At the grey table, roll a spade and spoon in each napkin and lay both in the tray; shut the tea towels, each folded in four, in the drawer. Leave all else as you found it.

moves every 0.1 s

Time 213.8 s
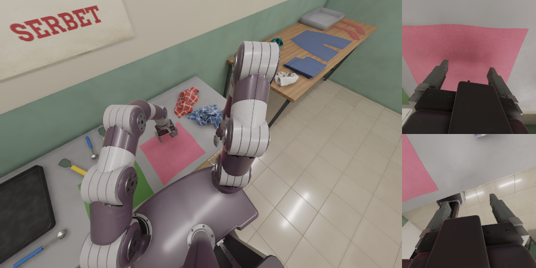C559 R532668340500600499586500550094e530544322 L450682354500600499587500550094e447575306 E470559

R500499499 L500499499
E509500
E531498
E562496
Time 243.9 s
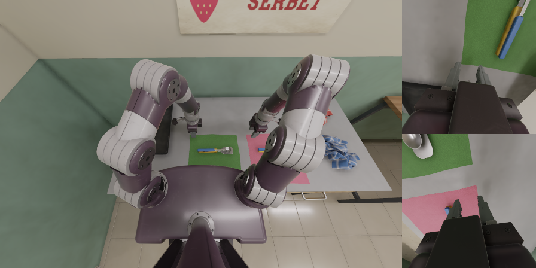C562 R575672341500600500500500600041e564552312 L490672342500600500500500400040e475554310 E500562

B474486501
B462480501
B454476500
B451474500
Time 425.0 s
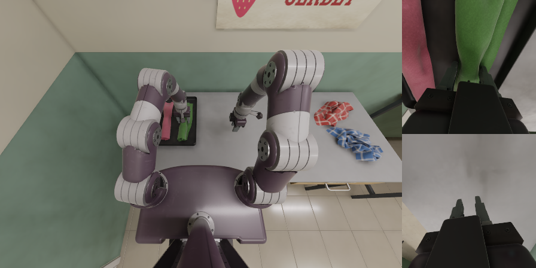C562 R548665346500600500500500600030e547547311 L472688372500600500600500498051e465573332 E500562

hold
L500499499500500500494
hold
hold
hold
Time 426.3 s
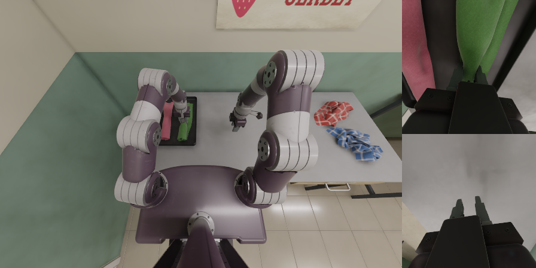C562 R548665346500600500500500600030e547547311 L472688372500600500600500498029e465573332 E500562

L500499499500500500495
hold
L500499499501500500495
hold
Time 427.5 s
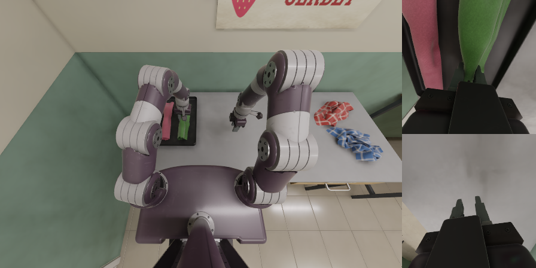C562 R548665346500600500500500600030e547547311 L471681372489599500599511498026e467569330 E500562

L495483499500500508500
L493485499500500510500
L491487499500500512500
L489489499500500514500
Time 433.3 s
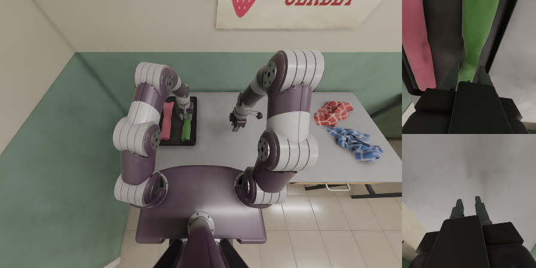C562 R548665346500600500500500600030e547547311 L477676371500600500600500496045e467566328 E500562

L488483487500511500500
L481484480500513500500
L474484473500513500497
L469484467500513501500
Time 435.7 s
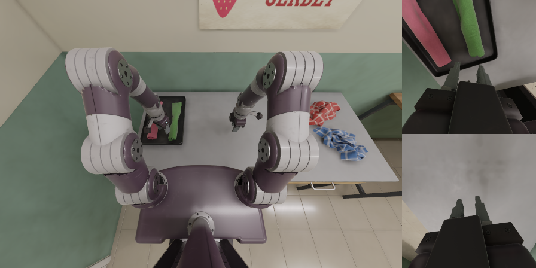C562 R548665346500600500500500600030e546548311 L449663342500600500586500448042e449545308 E500562

B497450500
B496445501
B496441501
B496439500
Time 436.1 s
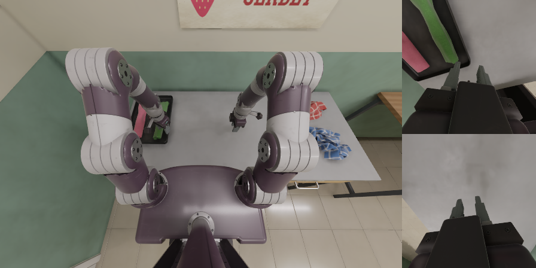C562 R548665346500600500500500600030e544548311 L449663342500600500586500448042e447545309 E500562

B496436500
B496434501
B496432501
B496430500
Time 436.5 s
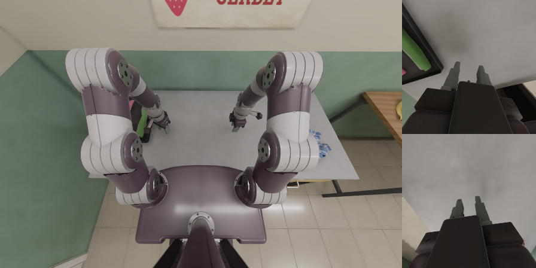C562 R548665346500600500500500600030e544548311 L449663342500600500586500448042e447545308 E500562

B496429500
B495427501
B495428501
B495428501
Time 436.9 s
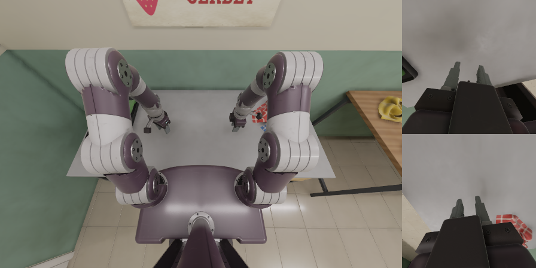C562 R548665346500600500500500600030e543548311 L449663342500600500586500448042e446545309 E500562

B496429501
B496431500
B496432500
B495433501
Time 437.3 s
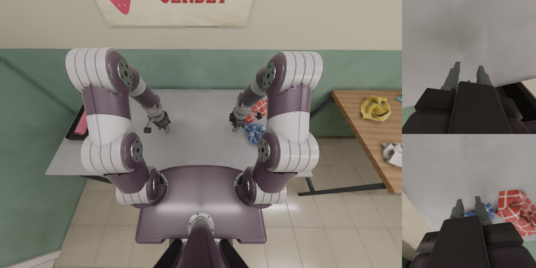C562 R548665346500600500500500600030e544548311 L449663342500600500586500448042e447545308 E500562

B496435501
B496439500
B496442500
B497446501
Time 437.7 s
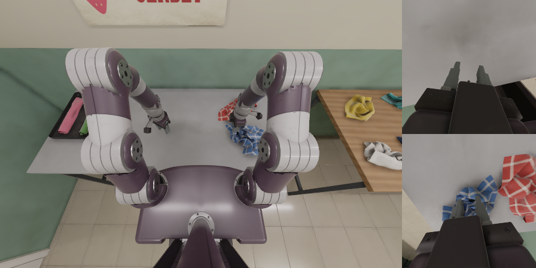C562 R547665346500600500500500600030e544548311 L449663343500600500586500448042e447545309 E500562

B497450501
B497455500
B497459500
B498464500
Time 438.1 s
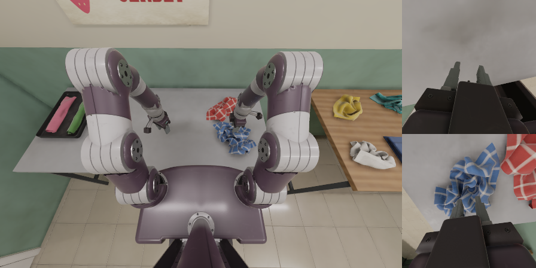C562 R547665346499600500500500600030e545548311 L449663342500600500586500448042e448545308 E500562

B498470500
B498475500
B499480501
B499486501
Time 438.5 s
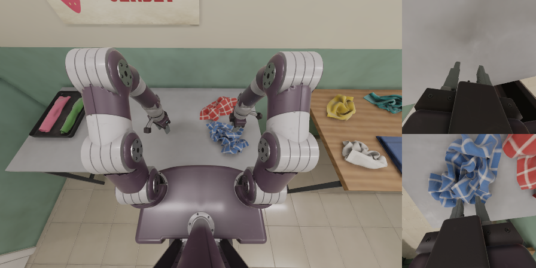C562 R547665346499600500500500600030e546548311 L449663343500600500586500448042e449545309 E500562

B500492500
hold
hold
hold
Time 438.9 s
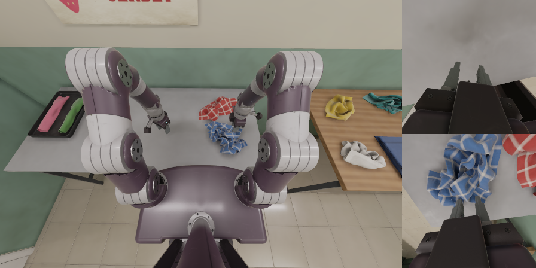C562 R548665346500600500500500600030e548548311 L449663342500600500586500448042e451545308 E500562

hold
hold
hold
hold
hold
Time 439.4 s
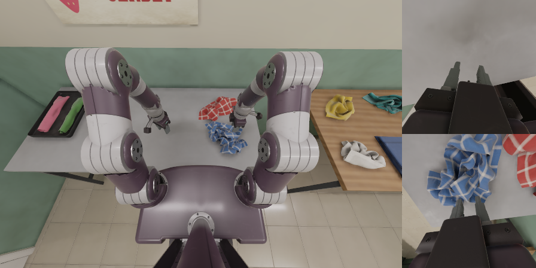C562 R548665346500600500500500600030e547548311 L449663342500600500586500448042e450545308 E500562

R502500500500505500500e501504496 L510500503500504500497e506505497
R505500502500511500500 L521501508500509500500
R508500503500513500500 L529501511500510500500
R510502504500513500500 L535502513500510500500
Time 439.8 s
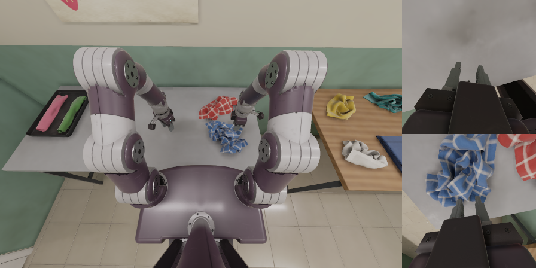C562 R550663348500600500513500599030e549547310 L457661346500600500580500440039e455545309 E500562

R510504505500513500500 L539505515500510500500
R510504506500513500500 L543506517501510499496
R511504505500512500500 L544507516501510499500
R511504505501512500500 L546507516500510499500
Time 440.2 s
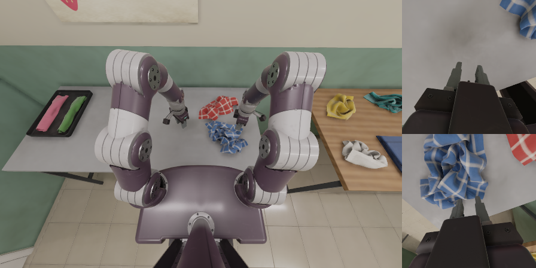C562 R554666350499600499532501595030e551549313 L475664353499600500570501428035e465550314 E500562

R510505505501513500500 L545508516500510499500
R508506504500513500503 L542509515501510499500
R507506504500513499500 L539509513501511499500
R506507504500512499500 L535510510500510499497
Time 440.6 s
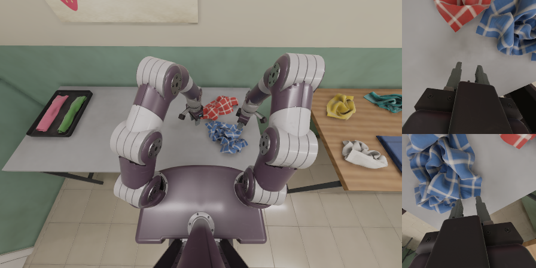C562 R558669352500600500550500586033e553552315 L493668359499600500558500418035e476557318 E500562

R504509503500509500500 L531512508500508499500
R503512503500506500500 L528515507500506499500
R503514502500504500500 L526517506501504499500
R503516502501504500500 L524518505501504499500
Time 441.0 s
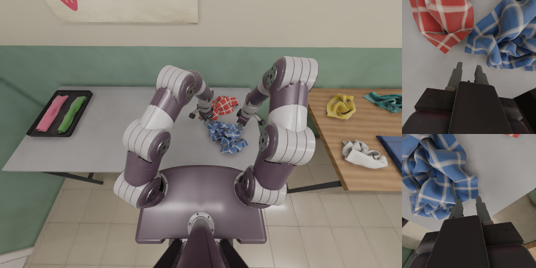C562 R560674354500600499559501581033e555557319 L507675363499600500550500413032e484566322 E500562

R502514502501505500500 L519516503500505499500
R501511500500504500500 L513513502500504500500
R500506500 L507507501501502500500
L501502499501501499500
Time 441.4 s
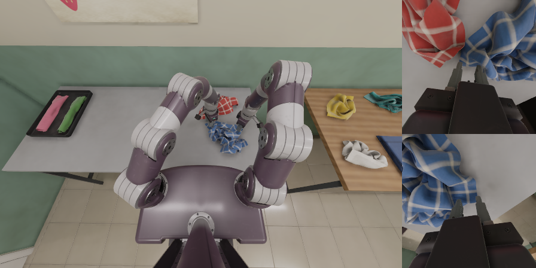C562 R561680355499600500563501577033e556561322 L513681364499600500545500411032e488572323 E500562

L499499499
hold
hold
R499499499
R498499499
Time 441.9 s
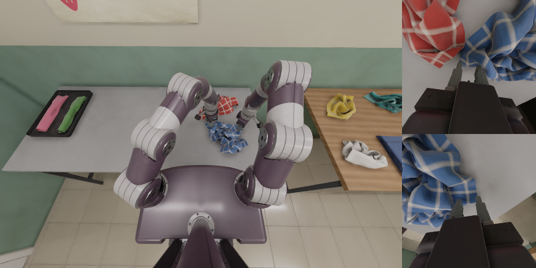C562 R561680355500600500563500577033e556561322 L513681364500600500544500410032e488572323 E500562

L499499500
hold
R499498499
hold
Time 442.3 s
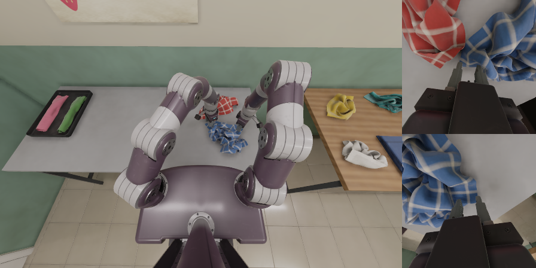C562 R560679355500600500563500577033e556560322 L513681365500600500544500410032e488572323 E500562

R499499499
R499501499 L499500499
R499503500 L499502499
R499505500 L499505500
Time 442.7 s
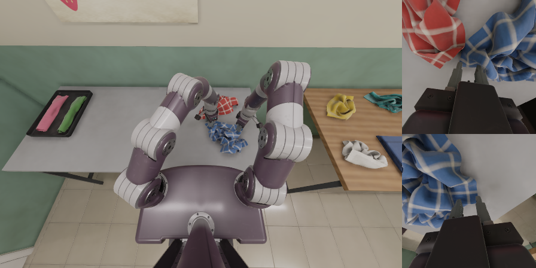C562 R560680355500600500563500577033e556561322 L513681365500600500544500410032e488572324 E500562

R498507500 L500507500
R498509500 L500508500
R498510500 L500509500
R498510500 L500509500
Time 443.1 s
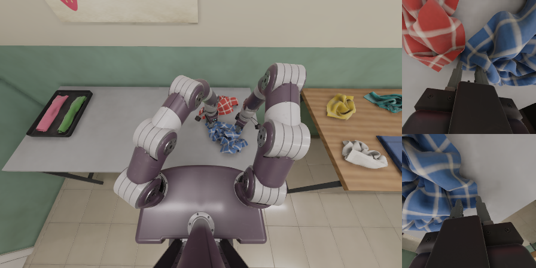C562 R560684355500600500563500577033e556564325 L513685365500600500544500410032e489576325 E500562

R498509500 L500508500
R498508500500501500497 L499507500
R499506500 L499505500
R499503499 L499503499
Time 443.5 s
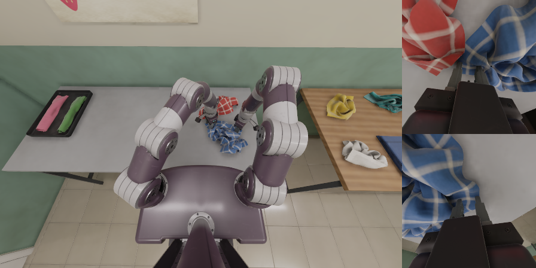C562 R559688356500600500564501577030e556567326 L513689365500600500544500410032e489578326 E500562

R499502499 L500501499
R499502499
hold
R499502499500500500503
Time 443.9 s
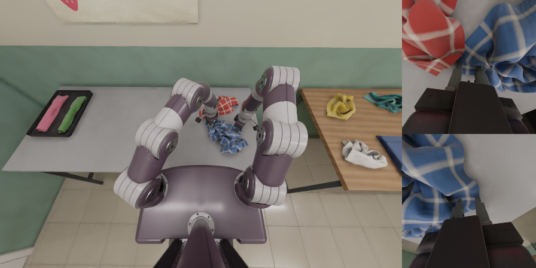C562 R560688356500600500564500577030e556567327 L514689366500600500544500410032e490579326 E500562

hold
hold
hold
R499502499500499500494 L499501499500500500494
hold
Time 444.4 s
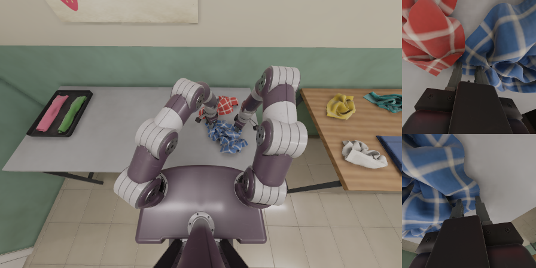C562 R559688356501600500564500577027e555568327 L514689366500600500544500410026e490579326 E500562

R499502498 L500501499500500500492
R499502498500500501497 L500501499500500500490
hold
L499501499500500500509
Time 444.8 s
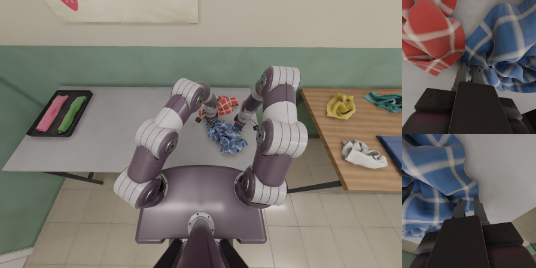C562 R559688356500600500563500577024e555567327 L514689366500600500544500410016e490579326 E500562

hold
hold
R499502498500500500495 L499501499500500500494
hold
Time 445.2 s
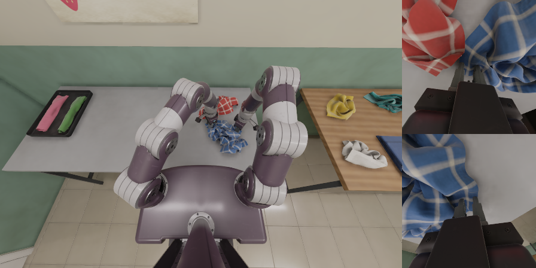C562 R559688356500600500564500577020e555567327 L514689366500600500544500410019e490579326 E500562

L500501498
hold
hold
R499502498500500501492 L499501499500500500492
hold
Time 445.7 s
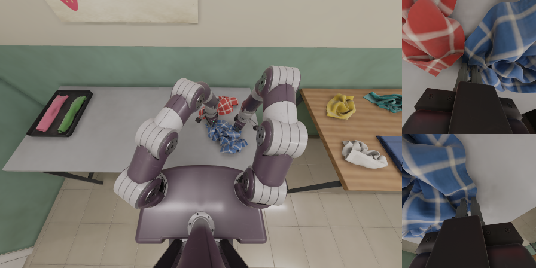C562 R559688356500600500563500577012e555567327 L514689365500600500544500410012e490579326 E500562

R498502497500500500496 L499501498500500500497
hold
L500501498500500500497
hold
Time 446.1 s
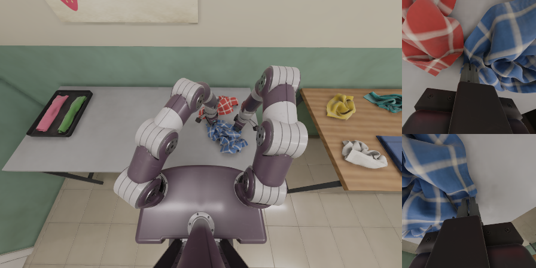C562 R559688356501600501563499577008e555567327 L514689365500600500544500410002e490578326 E500562

L499501499500500500506
hold
L499501499500500500494
L499501498
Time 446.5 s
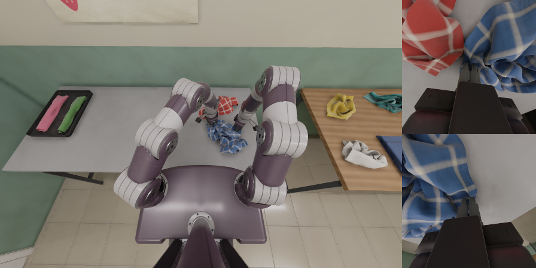C562 R559688356501600501563499577008e555567327 L514689365500600500544500410006e490578326 E500562

R498502497
hold
hold
hold
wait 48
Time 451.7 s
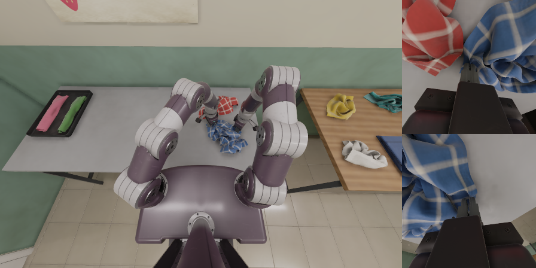C562 R559688356500600500563499577008e555567326 L514689365500600500544500410002e490578326 E500562

R499496498500498501500 L498495497500502500500
R500488498500495501500 L496487496500504500500
R500480498500494500495 L495479496500504500500
R500474498500494500500 L493474494499504500500
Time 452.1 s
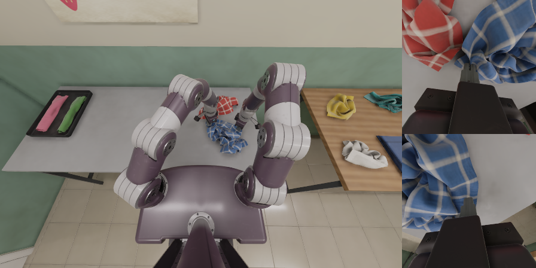C562 R559682355500600500558500582000e555563324 L512682363500600500540500408002e488574324 E500562

R500471498500494500500 L491471494499505500500
R499477498499495500500 L492477495500504500500
R499489499 L496489497
hold
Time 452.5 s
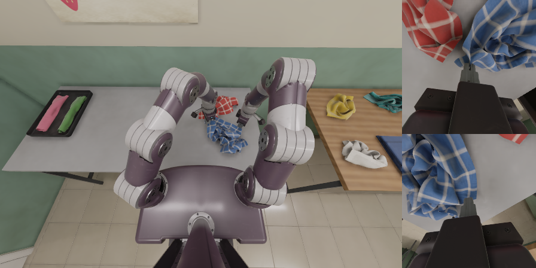C562 R559675355500600500553500585000e555557320 L510675362500600500535500406002e486566321 E500562

R500500500
hold
hold
R498503501500504500511
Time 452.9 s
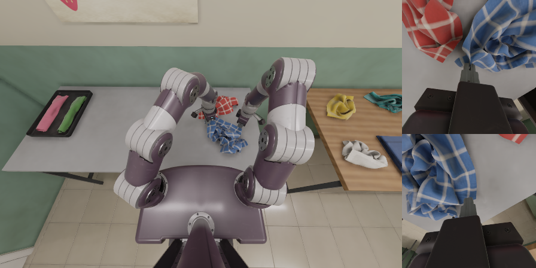C562 R559675355500600500554501584000e555557320 L510675362500600500535500407002e486566321 E500562

R497508504500507500522 L499499499
R497512506501508499500
R498514505501508499500
R499514502500505500500
